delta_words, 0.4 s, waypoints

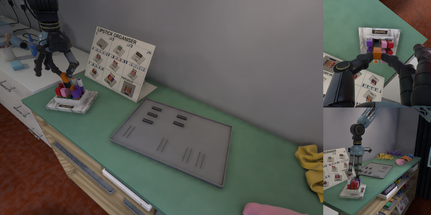R -394 399 666, -3 100 -1, -99 -2 11, 15, tips 0 -20 176, 30 96 176, 0 18 178, -30 95 176. Camera 581, 5 65 76, 100 -8 0

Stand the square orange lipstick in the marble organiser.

R down 10 tipnear 2 close 15t500509497i500500500m500485494r500500500
